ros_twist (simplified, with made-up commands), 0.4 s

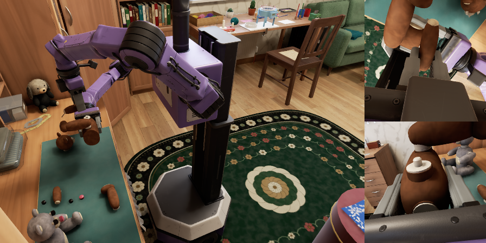R 440 39 173, 2 100 0, 100 -2 2, 56. L 452 10 271, 0 0 -100, 26 -97 0, 20. Base. Camera 398 822 757, -31 -73 -61, -92 40 0

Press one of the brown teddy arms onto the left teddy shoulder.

right_twist: {linear: {x: 0.000, y: 0.001, z: 0.000}, angular: {x: 0.00, y: 0.00, z: 0.00}}
right_gripper: {position: 0.047}
left_twist: {linear: {x: -0.007, y: -0.001, z: -0.015}, angular: {x: 0.00, y: 0.00, z: 0.00}}
left_gripper: {position: 0.000}
cmd_vel: {linear: {x: 0.000, y: 0.000}, angular: {z: 0.000}}
